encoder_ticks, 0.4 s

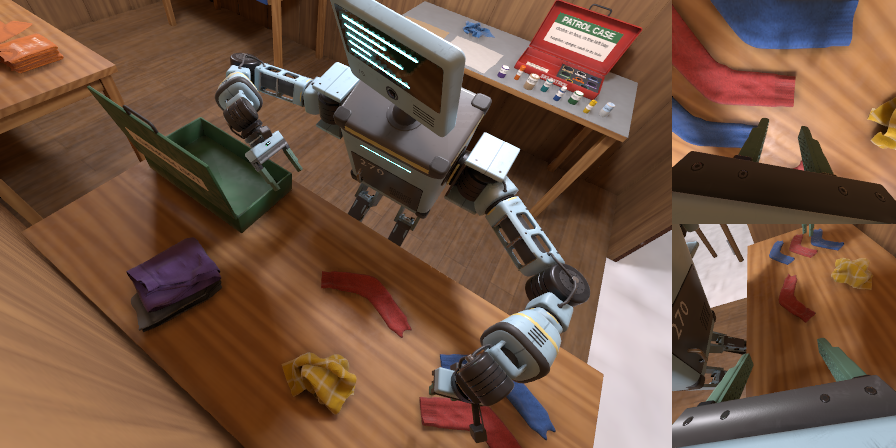R joints 105 84 -67 133 132 -62 -46, 346 -212 249, 0 77 -64, 100 -2 -3, 90. L joints 109 59 -79 81 -94 95 43, 552 442 121, -2 0 -100, 38 -93 -1, 42. Torso joints 403. Base. Camera 846 219 941, -53 -26 -81, -57 81 11
3238,3009,1286,3562,3547,1346,1524,90,3287,2723,1152,2967,974,3123,2540,42,403,0,0,2048

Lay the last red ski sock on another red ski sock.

3237,3010,1286,3562,3547,1346,1523,90,3268,2702,1148,2877,958,3092,2470,42,403,0,0,2048
